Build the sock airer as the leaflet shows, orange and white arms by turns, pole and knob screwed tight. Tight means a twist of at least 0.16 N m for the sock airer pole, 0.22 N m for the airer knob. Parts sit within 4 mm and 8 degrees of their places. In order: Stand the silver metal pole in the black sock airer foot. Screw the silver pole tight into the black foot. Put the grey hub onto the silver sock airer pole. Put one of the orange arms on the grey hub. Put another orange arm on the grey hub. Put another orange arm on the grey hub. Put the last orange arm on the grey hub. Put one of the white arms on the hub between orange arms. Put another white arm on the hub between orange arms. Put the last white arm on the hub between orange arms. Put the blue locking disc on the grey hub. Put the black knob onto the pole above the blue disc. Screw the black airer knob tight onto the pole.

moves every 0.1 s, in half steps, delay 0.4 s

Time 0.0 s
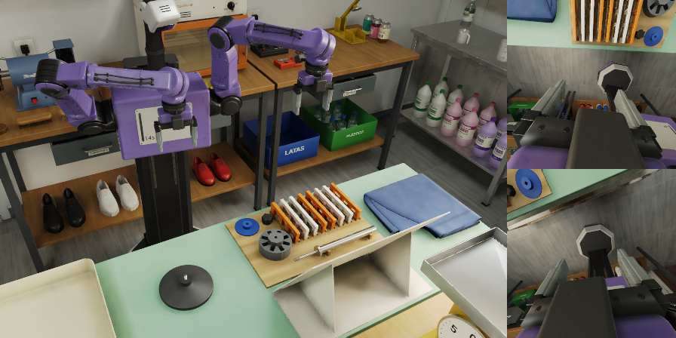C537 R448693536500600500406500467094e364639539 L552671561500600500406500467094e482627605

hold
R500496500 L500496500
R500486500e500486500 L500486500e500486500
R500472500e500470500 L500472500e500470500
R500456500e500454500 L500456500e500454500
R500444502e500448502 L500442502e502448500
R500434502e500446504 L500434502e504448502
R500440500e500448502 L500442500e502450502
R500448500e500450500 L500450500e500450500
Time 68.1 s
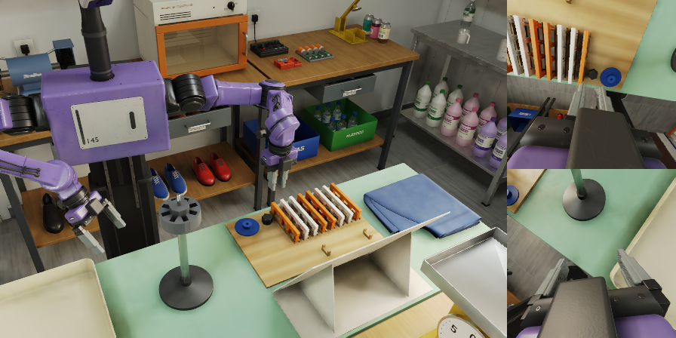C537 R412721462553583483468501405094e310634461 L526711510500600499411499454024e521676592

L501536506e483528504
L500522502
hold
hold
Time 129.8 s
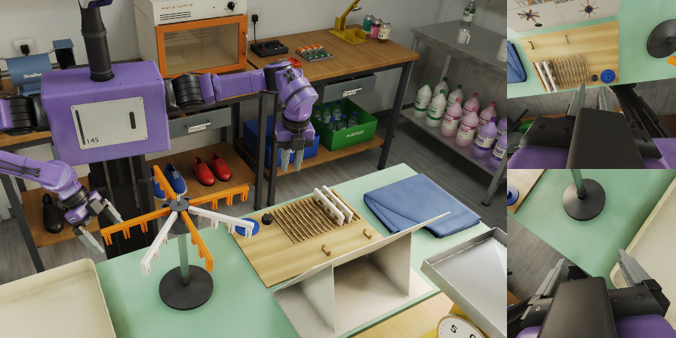C537 R412721462553583483468501405094e310634461 L534680494499600500401499483024e526650574

L571598602502476498500e465562562
L566602596502478498500e462562556
L560604589500482498500e463560544
L550600572500488498500
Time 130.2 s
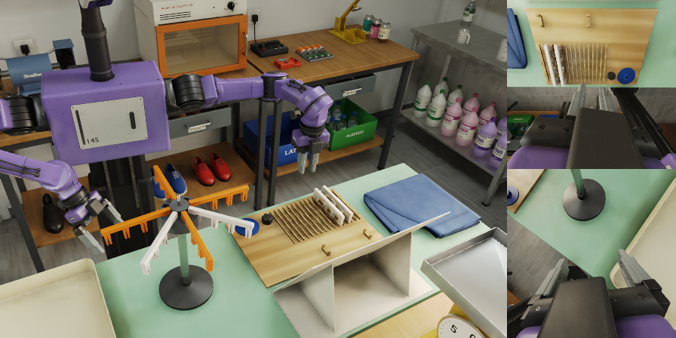C537 R412721462553583483468501405094e310634461 L548695512500600500405500469024e523665588

L538590557
L526574537
L515562524
L509548513
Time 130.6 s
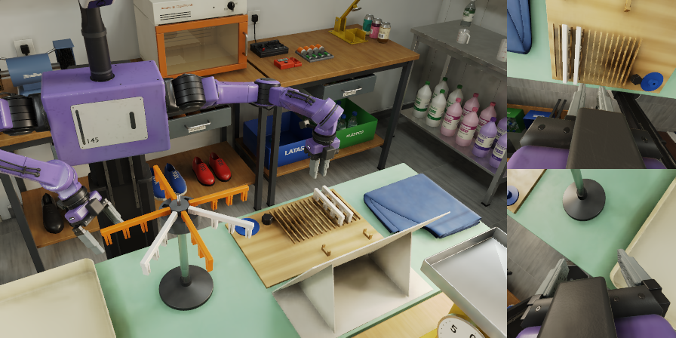C537 R412720462553583483468501405094e310634461 L560712529499600500410499456024e517676598

L503536506
L502522502
hold
L500502500
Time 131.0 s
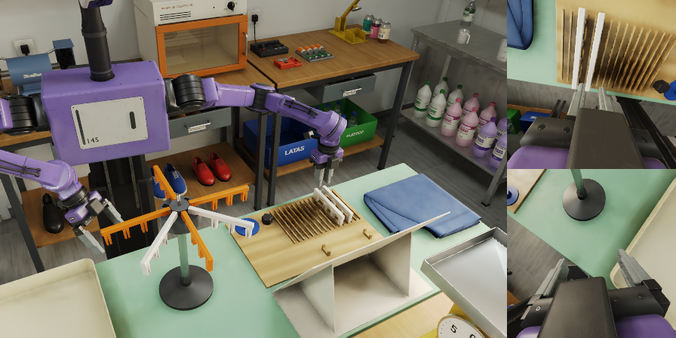C537 R412721462553583483468501405094e310634461 L566725537500600500411500454024e513682602

hold
hold
hold
hold
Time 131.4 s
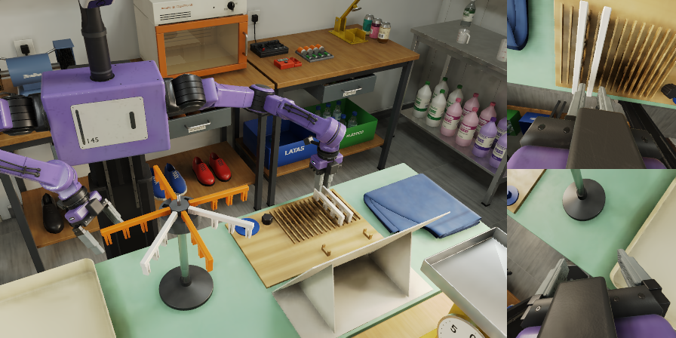C537 R412721462553583483468501405094e310634461 L566732538500600500411500454024e513684602

L500520500e498512496
L500540500e496516496
L500550500e494518497
L500544500e496512498
L500528500
L500512500500500500476
hold
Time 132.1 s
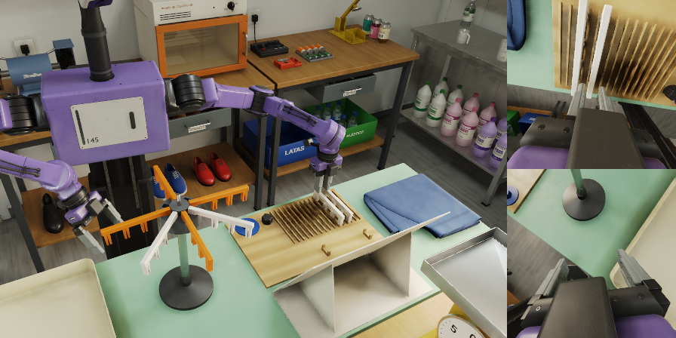C537 R412721462553583483468501405094e310634461 L566734538500600500411500454024e512685602

hold
hold
L498492500
L496454496
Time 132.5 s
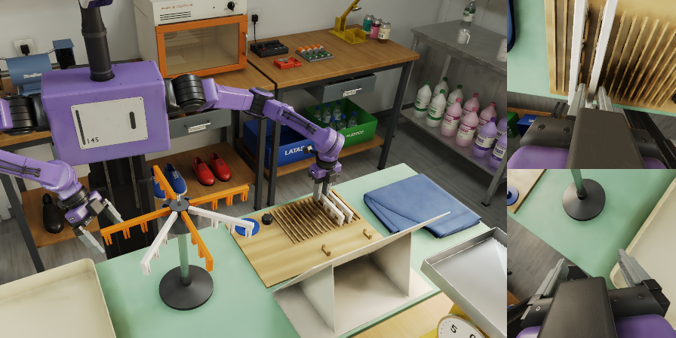C537 R412721462553583483468501405094e310634461 L566740538500600500411500454013e512687601

L495410487e512474497
L489370473e523456491
L483354456500502500500e533446477
L475352439502518502500
L470356424502536502500
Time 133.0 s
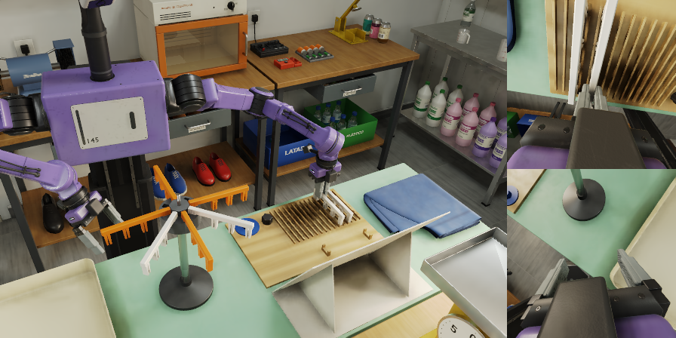C537 R412721462553583483468501405094e310634461 L566740538500600500411500454011e512686602

L465364414502554502500
L462370405500564500500
L459376399500570500500
L455380396498572500500
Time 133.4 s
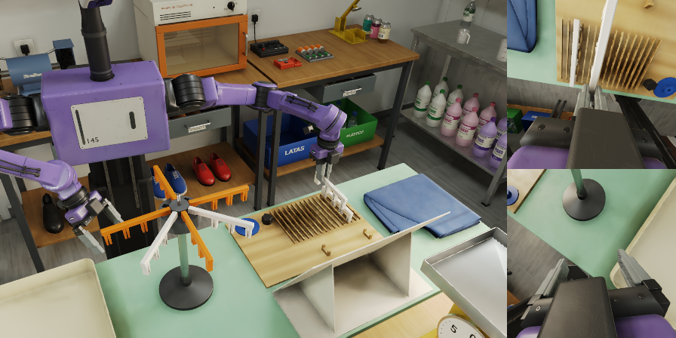C537 R412721462553583483468501405094e310634461 L564715531501600500410500456011e517677599

L447386394498572500500
L437394394498572500500
L423402397500572500500
L411410399500572500500
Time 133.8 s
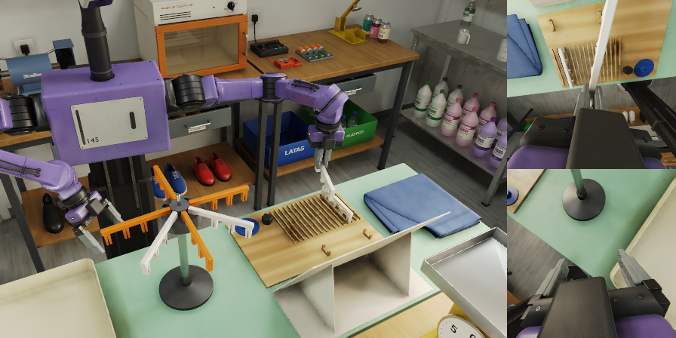C537 R412721462553583483468500405094e310634461 L557691515500600501400500491011e524663587

L396418404500572502500
L387426409498570502500
L377438416498570502500e478448425
L368448423498570500500e476458425
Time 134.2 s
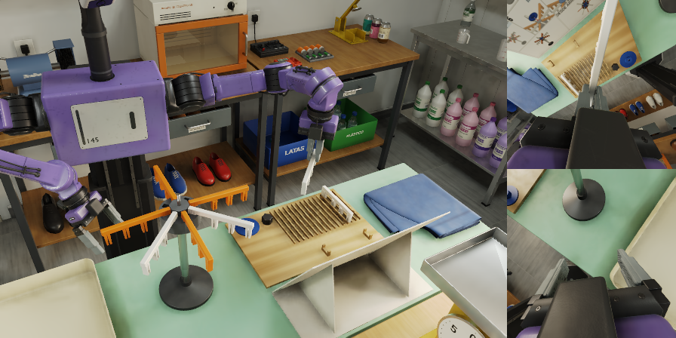C537 R412721462553583483468500405094e310634461 L547672497500600501406500535011e526647572

L359460430500572500500e472464422
L354468435500572502500
L352476439500572502500
L349482443498572502500
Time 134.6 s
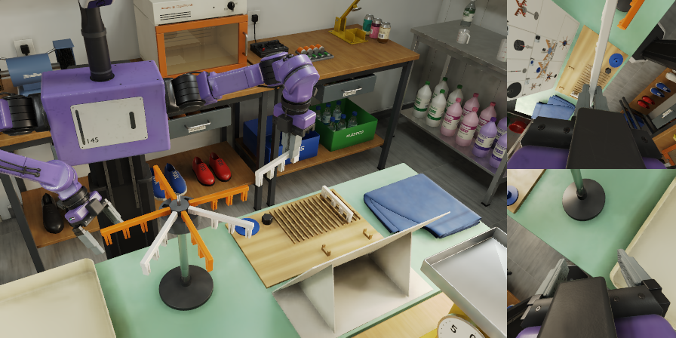C537 R412721462553583483468501405094e310634461 L527658480500600501430500572011e523635558

L347488447498572502500e459486419
L347494447498570502500e453494412
L347506447500566502500e448502408
L353516447500560502500e444506409
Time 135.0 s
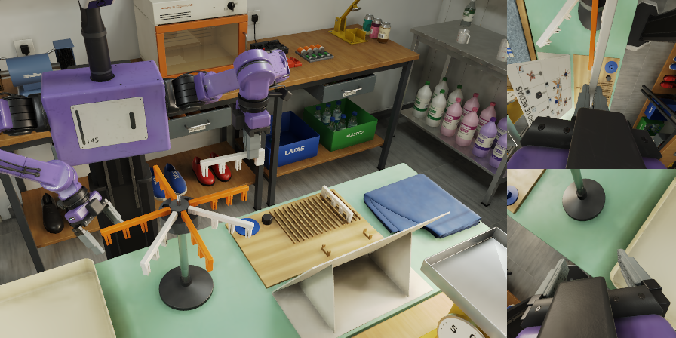C537 R412721462553583483468500405094e310634461 L501652468500600501468499595011e517628544

L370530453500540502500e448514422
L394540460e457518437
L427546472e473522457
L452548481e485524470
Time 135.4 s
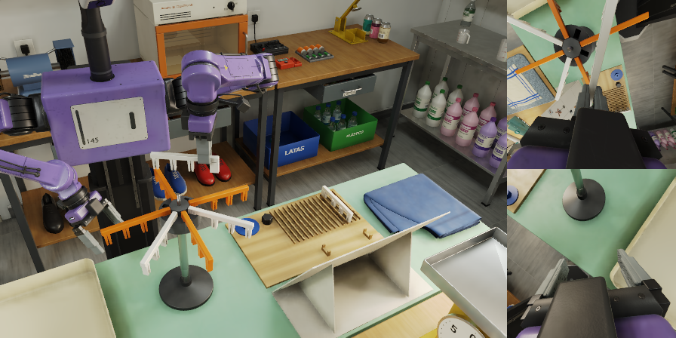C537 R412721462553583483468500405094e310634461 L474651459501600501511499599011e508626529

L475544489e498526482
L487536492
L494522495498500500500
L498510498
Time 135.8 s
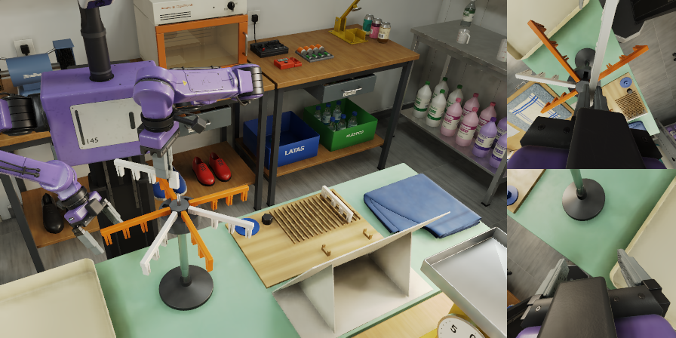C537 R412721462553583483468501405094e310634461 L453657452500600501529499596011e499628517

hold
hold
hold
hold
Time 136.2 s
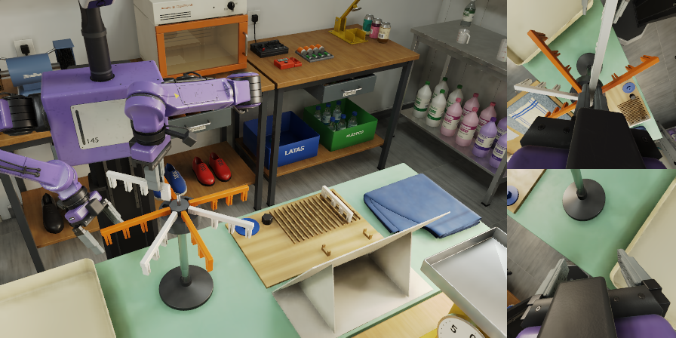C537 R412721462553583483468501405094e310634461 L450664450500600501528499596011e499632514

hold
L500506500
L502512500
L502520502
L502524502
L500522500
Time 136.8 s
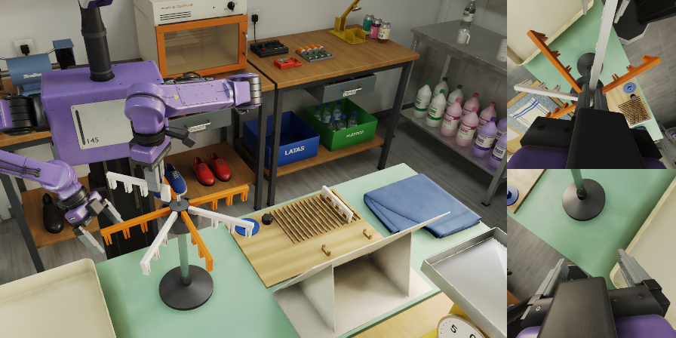C537 R412721462553583483468501405094e310634461 L450664450500600500529500596011e499632514

L500516500
L500512500
L500510500
L500508500
